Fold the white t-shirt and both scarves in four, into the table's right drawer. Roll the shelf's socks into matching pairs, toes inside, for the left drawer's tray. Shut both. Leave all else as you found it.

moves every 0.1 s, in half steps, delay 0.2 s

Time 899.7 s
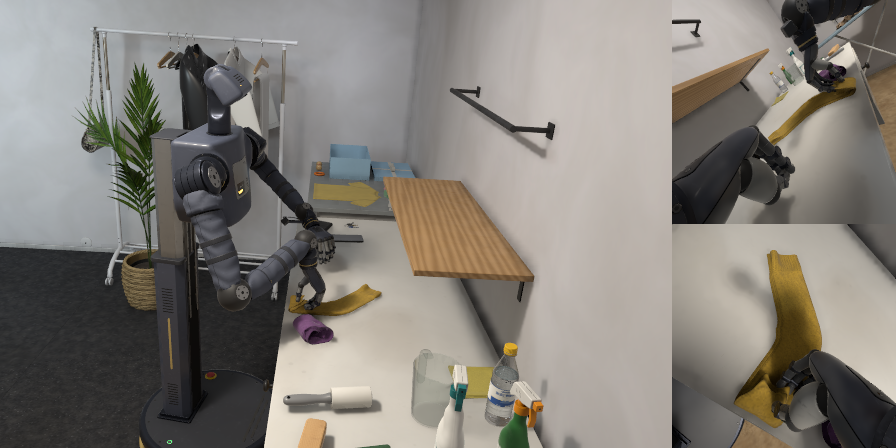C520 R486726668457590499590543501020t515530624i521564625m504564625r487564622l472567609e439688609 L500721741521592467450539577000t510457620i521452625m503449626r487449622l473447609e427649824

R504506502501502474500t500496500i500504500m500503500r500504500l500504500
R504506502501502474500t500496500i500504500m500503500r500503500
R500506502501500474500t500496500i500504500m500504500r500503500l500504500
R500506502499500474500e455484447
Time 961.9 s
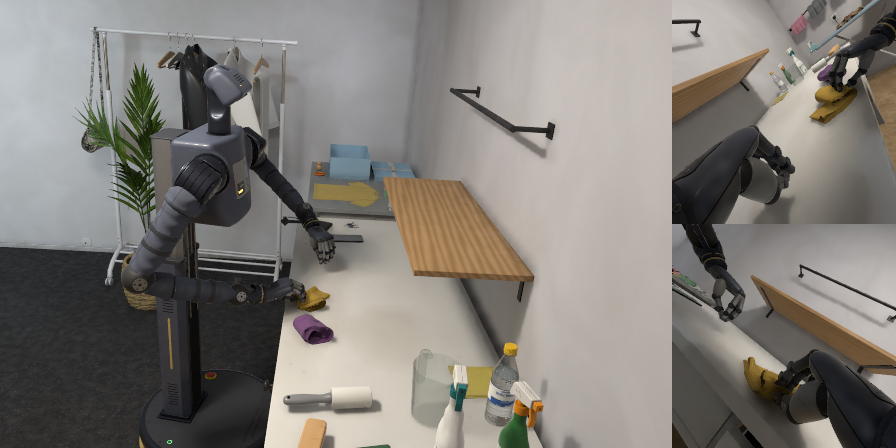C520 R480728675563571532563430533003t518544622i524562626m504562626r487556622l472557609e369685620 L500721741521592467450539577000t510458621i521452625m504449626r487449622l473447609e427649824

R493492493491496513500i499474489m501487494
R495492493490496517500
R497490492488496521500
R497488492486494525500
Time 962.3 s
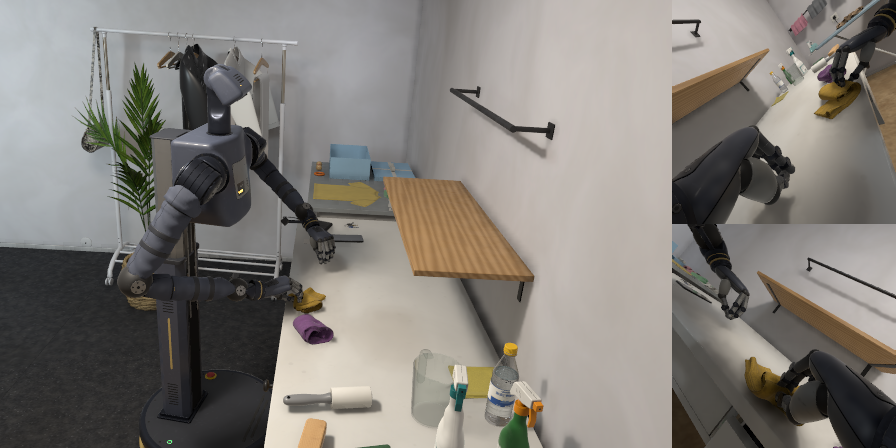C520 R478726673554578530568438538003t516545622i520562626m504562626r487555622l472556609e372683610 L500721741521592467450539577000t510458621i521452625m504449626r487449622l473447609e427649824

R497486494483494527500
R497486494483494527500e559470411
R498488498483494527500e562472422
R500488500483494527500e563476434
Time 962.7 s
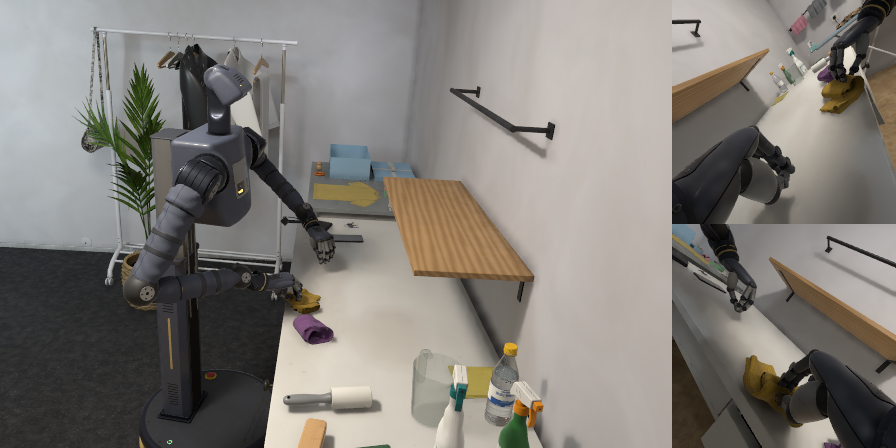C520 R476723670538590523576455547003t516544622i520562626m505562625r487555622l472556609e384682597 L500721741521592467450539577000t510458621i521452625m504449626r487449622l473447609e427649824

R504488504481494526500
R509486507481492526500
R513486513481490526500
R517488516480490524500m500488495
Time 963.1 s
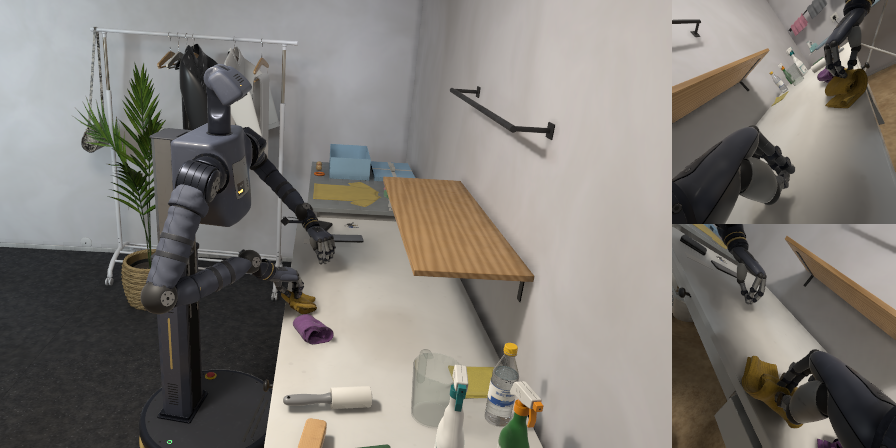C520 R475720670519597513580477555002t516544622i520561626m505561625r487554622l472556609e400684593 L500721741521592467450539577000t510458621i521452625m504449626r487449622l473447609e427649824

R518488518480490524500
R518490518479490526500
R518492520481490526500r500499500
R520496520482492524500
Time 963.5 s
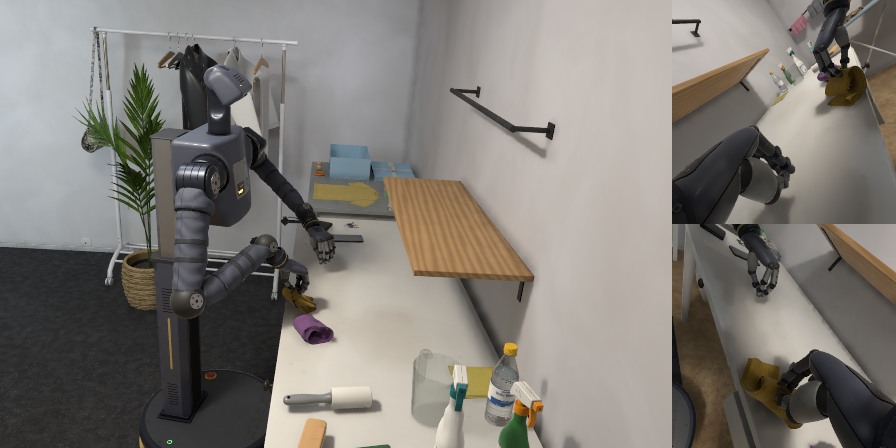C520 R478717672501600500578500563002t517544622i520561626m504560625r487554622l472556609e419688599 L500721741521592468450539577000t510458621i521452625m504449626r487449622l473447609e427649824

R520500520480492522500
R518504522480490520500
R518506522482490518500
R520506522482492518500
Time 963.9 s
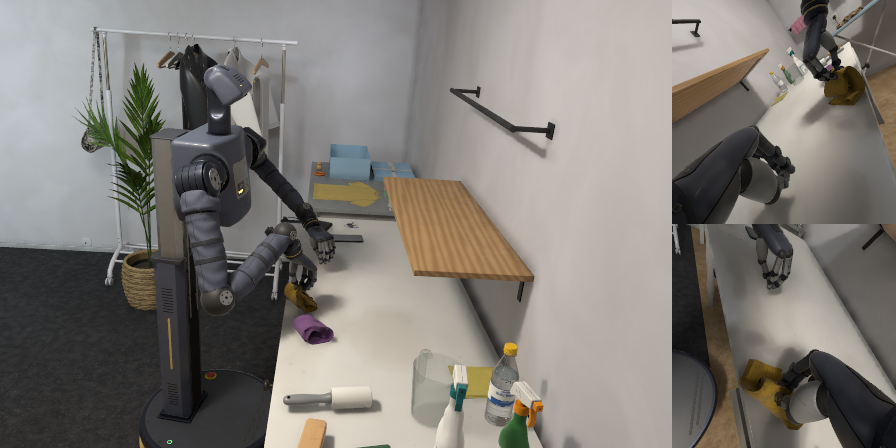C520 R482715675484598485572522566002t517544622i520561626m504560625r487554622l472556609e436689608 L500721741521592468450539577000t510458621i521452625m504449626r487449622l473447609e427649824

R520504522482492518500l501499500
R522506524480492516500
R520508524480490516500
R518506524482490518500e542476502
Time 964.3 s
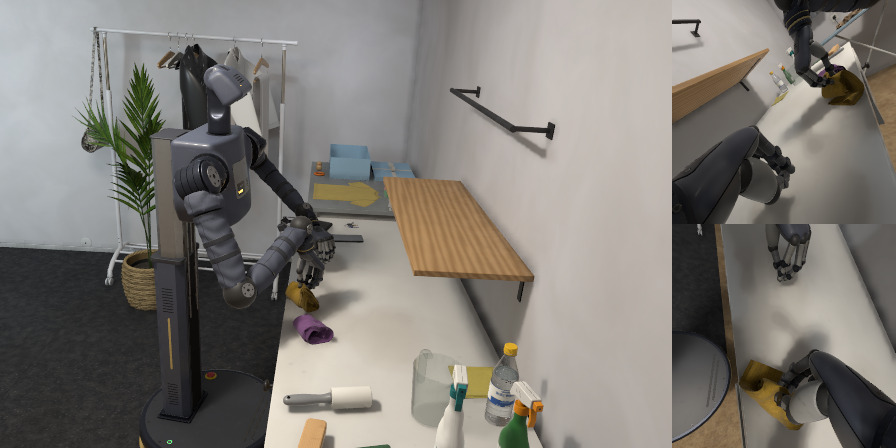C520 R485716678473592470563540567002t517544622i520561626m504560625r487554622l472556609e448687618 L500721741521592468450539577000t510458621i521452625m504449626r487449622l473447609e427649824

R518506520484492517500e545468490
R518508518485492515500e541468488
R516512518485494513500t504533480e531474491
R516514520487494509500e523480490
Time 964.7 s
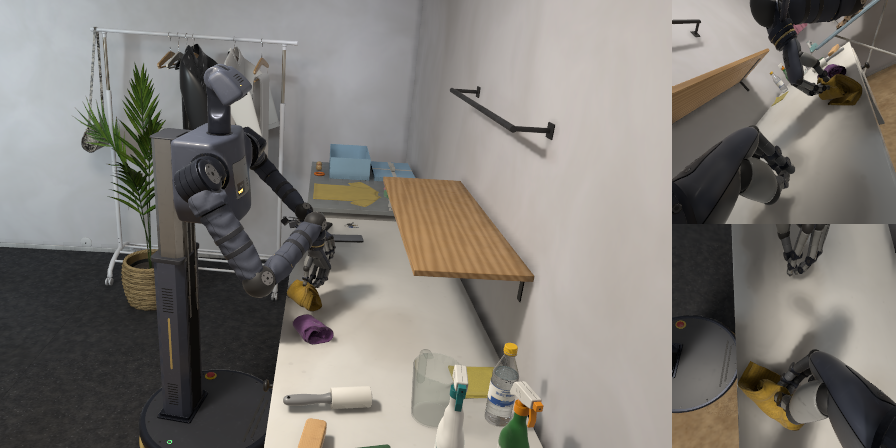C520 R489716682465583457552556564002t517544622i520561626m504559625r487554622l473555609e460681625 L500721741521592467450539577000t510458621i521452625m504449626r487449622l473447609e427649824

R514518519489494509500e517484490
R514520517489494509500e515484489
R515520515489492509500e515484489
R513520513489492507500e513486489
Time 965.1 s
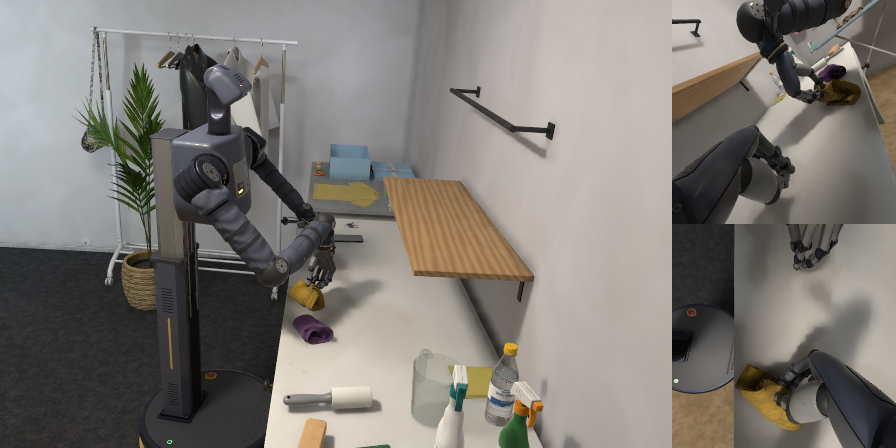C520 R491719685461575447545566560001t517544622i520561626m504559625r487554622l473555609e467676631 L500721741521592467450539577000t510458621i521452625m504449626r487449622l473447609e427649824

R509520511489494507500e510490485
R507518509491496505500e508490479
R507520509496498504500e505494472
R505518509498498502500e501496468
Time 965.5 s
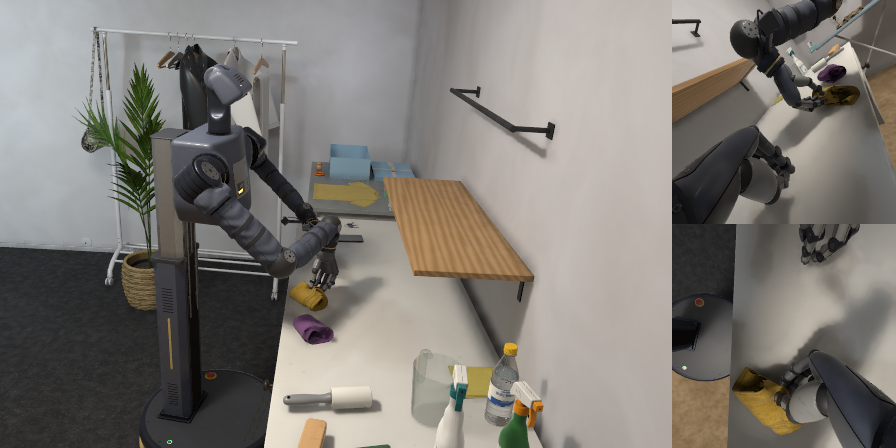C520 R493722686459568439538573557001t517544622i520561626m504559625r487554622l473555609e472672636 L500721741521592467450539577000t510458621i521452625m504449626r487449622l473447609e427649824

R504516504
R504512504500498500500
hold
R502506504
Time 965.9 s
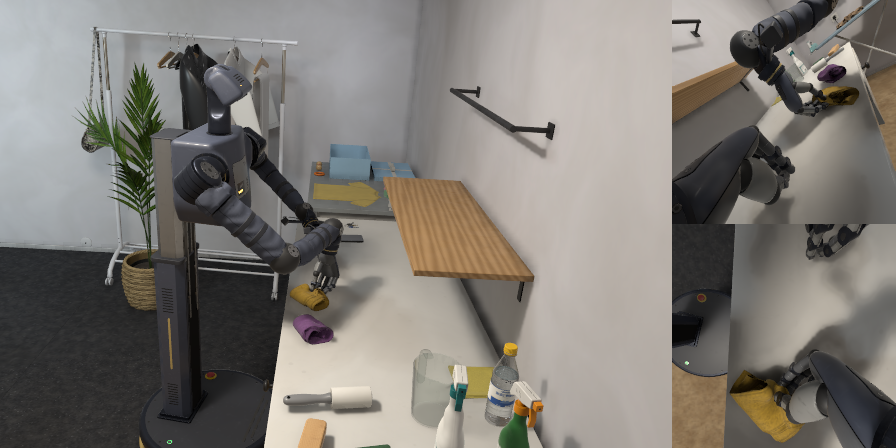C520 R494725687459567437536575556001t517544622i520561626m504559625r487554622l473555609e473671637 L500721741521592467450539577000t510458621i521452625m504449626r487449622l473447609e427649824

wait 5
R502506502
hold
hold
hold
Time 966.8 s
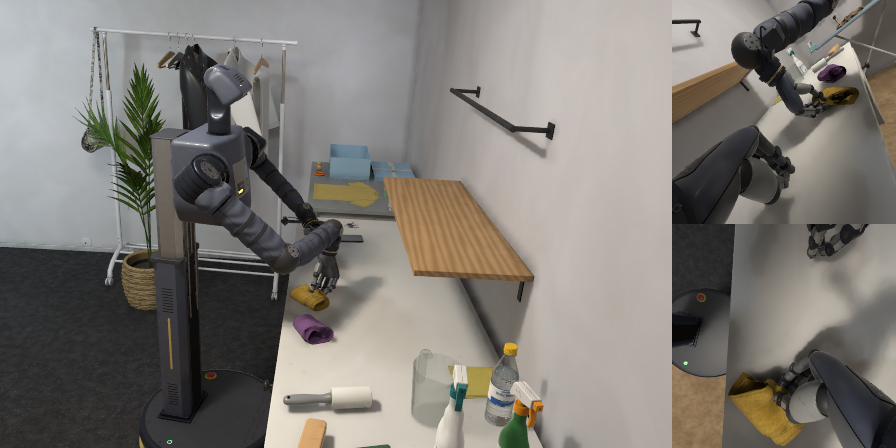C520 R494725687460567437536574557001t517544622i520561626m504559625r487554622l473555609e473671637 L500721741521592467450539577000t510458621i521452625m504449626r487449622l473447609e427649824

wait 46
R504504504506500497500t503530483i500476490
R504502504513500491500t502526486i500478491m500491496
R502502504517500490500t501519491i501483494m500493497r500501500l500502500
R502502504517500490500t500502499i503492498m500499500r500505500l499506501
R503504506517500490500t498490502i501499499m501502500r500508500l500508500
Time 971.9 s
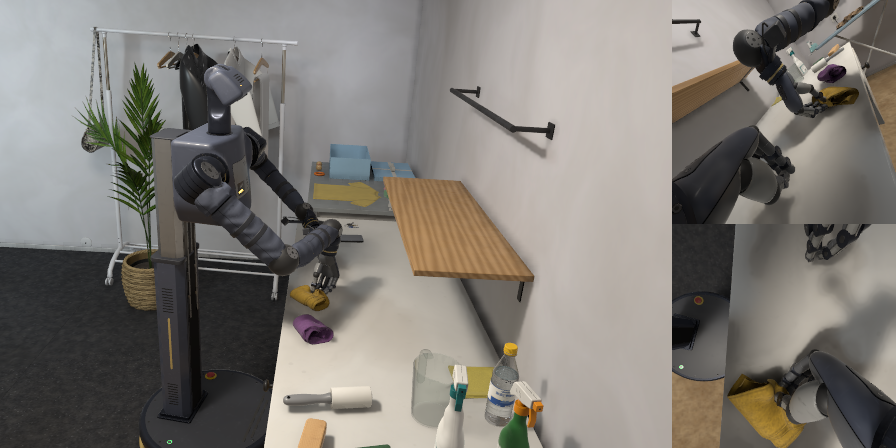C520 R494725688463572442539569561001t517544622i519561626m504559625r487554622l473555609e471673633 L500721741521592467450539577000t510458621i521452625m504449626r487449622l473447609e427649824

R503504506517500490500t497488502i501500499m501503500l500507500
R503504506517500490500t497487501i500503499m500504500r500506500l500505500
R504504504519500490500t498490500i500504500l500504500
R503504506519500488500t499494500i500504500m500503500r500504500l500504500
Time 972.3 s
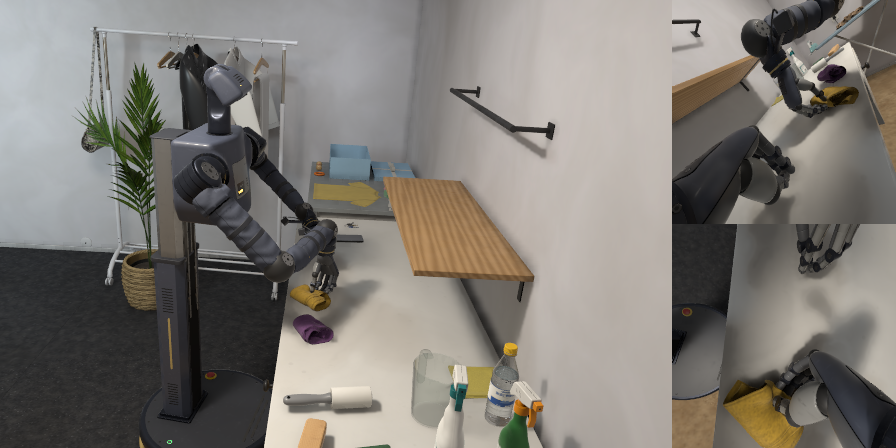C520 R495726689469582452544557569012t516534624i521560625m504561625r487561622l473563609e468675627 L500721741521592467450539577000t510458621i521452625m504449626r487449622l473447609e427649824

R503504506519500488500t500497500i500504500m500504500r500504500l500504500
R503504506519500490500i500503500l500503500
R505504507519500490500t501498500i500504500m500504500r500504500l500504500
R505504507519500488500
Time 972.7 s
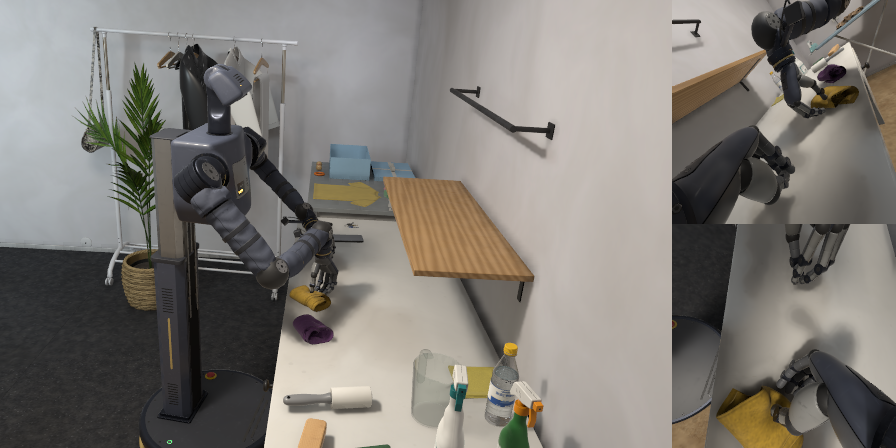C520 R496726690477591464548543577024t514526624i521565625m504566625r487566622l472568609e464677620 L500721741521592467450539577000t510458621i521452625m504449626r487449622l473447609e427649824

R503504506519500488500t501496500i500504500m500504500r500504500l500504500
R503504506521500488500
R503504506521502486500t500495500i500504500m500504500r500504500l500504500
R503504506524502484500t500496500
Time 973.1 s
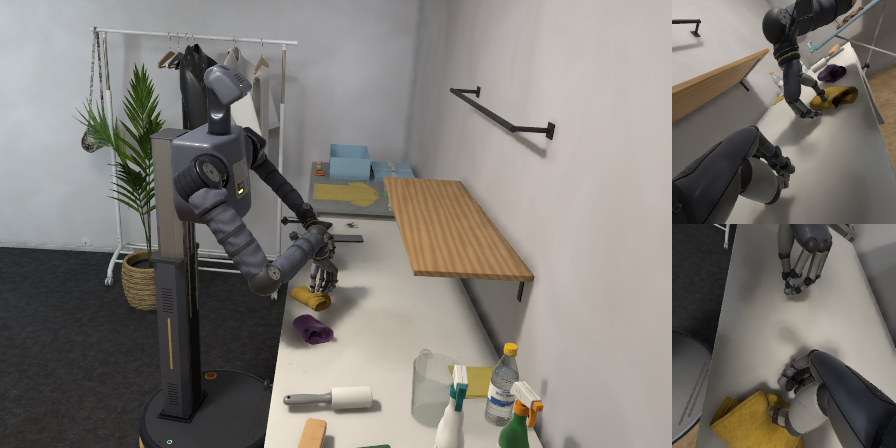C520 R497726691486596478551527582031t515524624i521570625m504570625r487570622l472572609e459679614 L500721741521592467450539577000t510458621i521452625m504449626r487449622l473447609e427649824

R503502506526500484500t500494500i500504500m500504500r500505500l500504500
R501502506526500484500l500503500
R502502504526500484500t500495500i500504500m500504500r501504500l500504500
R502502502526500484500
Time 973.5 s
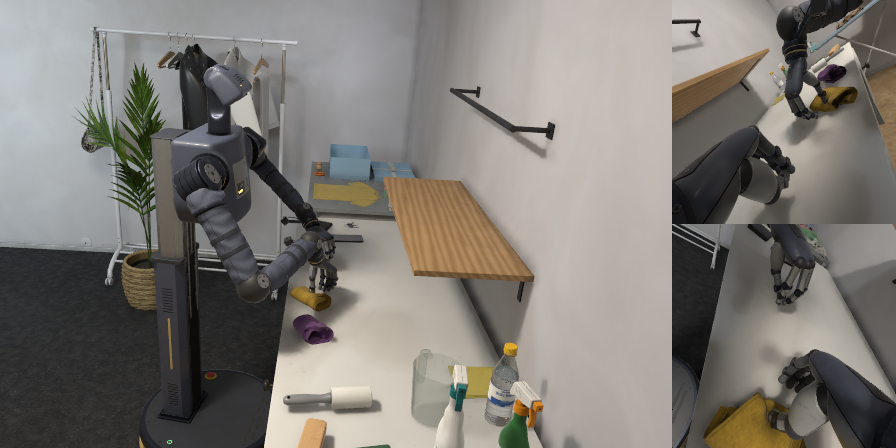C520 R498726693497600495554505584041t515518624i521574625m504574625r487575622l472576609e451682608 L500721741521592467450539577000t510458621i521452625m504449626r487449622l473447609e427649824

R500502500526500484500t500497500r500502500l500502500
R498500500521500486500m500501500
R498498500517500490500i500501500m500501500l500501500
R498492500515500491500
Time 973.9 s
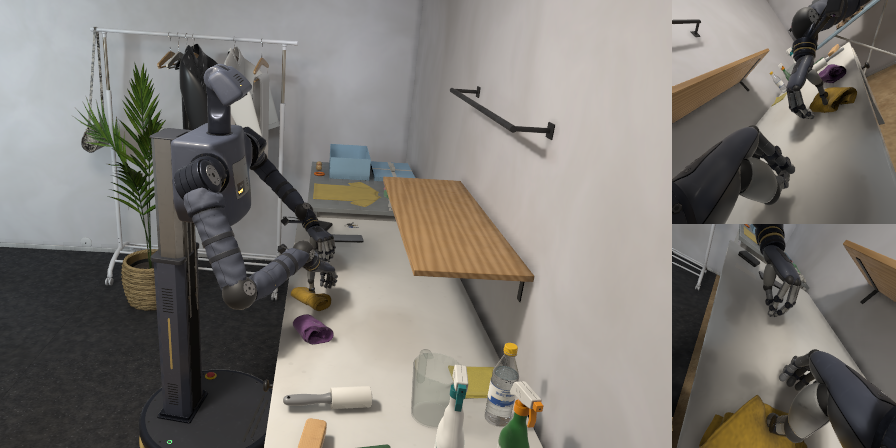C520 R498725694509599514553483583048t515514624i521577625m504577625r488578622l472579609e442684602 L500721741521592467450539577000t510458621i521452625m504449626r487449622l473447609e427649824

R498484500513500491500
R500478500513500493500t500500501
R498474502513500493500t500501501m500501500r500501500l500501500
R498474500511500493500t500502500
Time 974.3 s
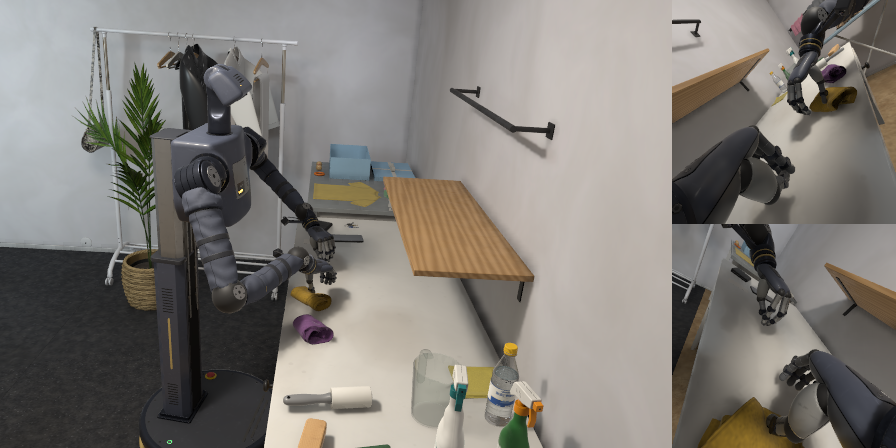C520 R498722693516596524552471581050t515513624i521578625m504578625r487578622l472580609e438683598 L500721741521592467450539577000t510458621i521452625m504449626r487449622l473447609e427649824

R496474500511500493500t500500499i500503500m500503500r500503500l500503500
R496474496509506495500m500502500
R493478489504514496500t500497500i500504500m500503500r500504500l500504500
R490478483502518496500
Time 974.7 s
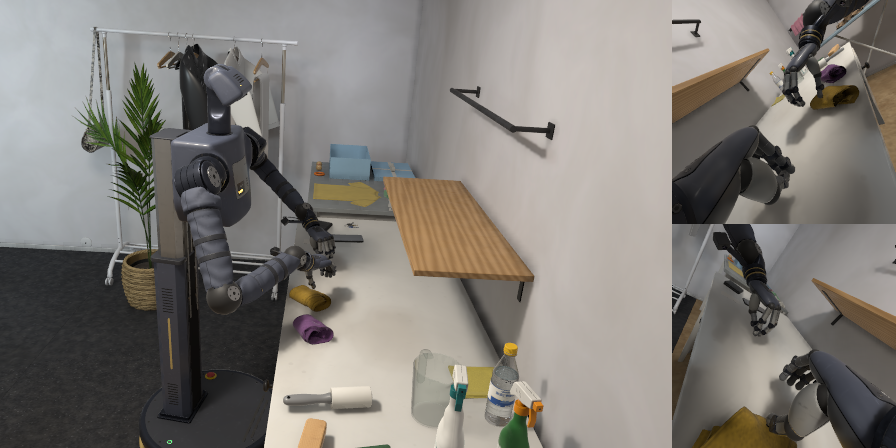C520 R498715693521592532550462577050t515514624i521579625m504580625r487580622l472582609e434683595 L500721741521592467450539577000t510458621i521452625m504449626r487449622l473447609e427649824

R486478477502518498500t500496500i500504500m500504500r500504500l500503500
R485478470504516498500t500497500
R485482468502516496500
R490490481500510498500
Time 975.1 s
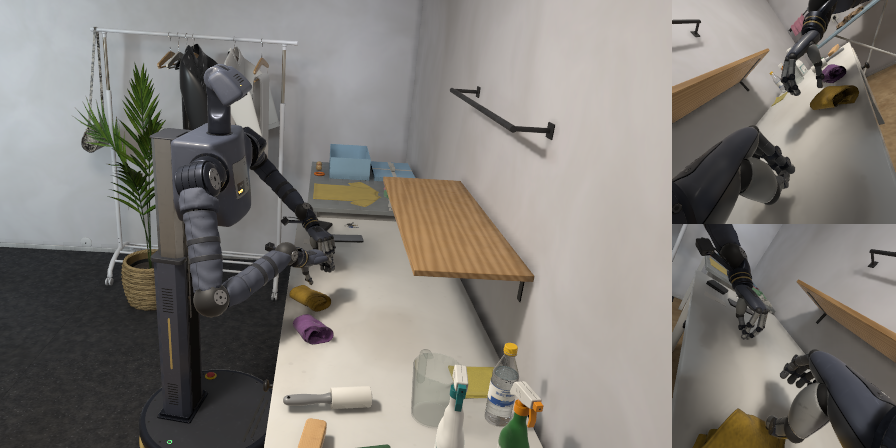C520 R496709688527591532559459569057t515511624i521583625m504583625r487584622l472586609e424685595 L500721741521592467450539577000t510458621i521452625m504449626r487449622l473447609e427649824

R496498496500504500500
R502504502
hold
hold
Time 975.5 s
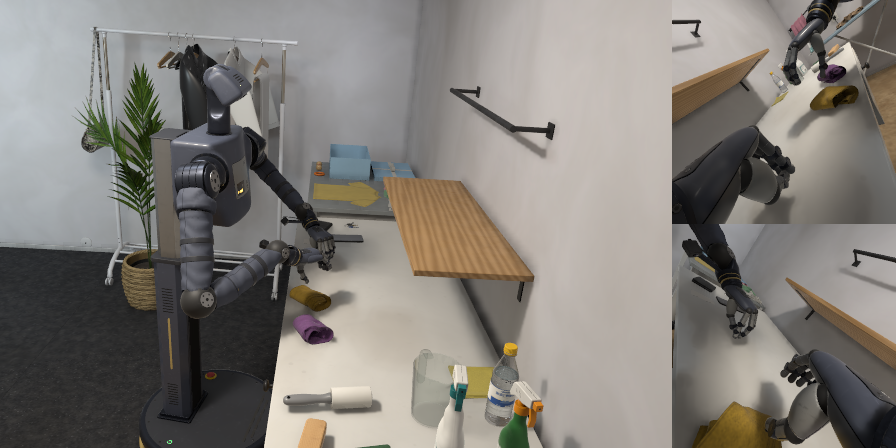C520 R494707684530590531563457565060t515509624i521584625m504584625r487585622l472586609e419685594 L500721741521592467450539577000t510458621i521452625m504449626r487449622l473447609e427649824

hold
R500504504
hold
R500504504
hold
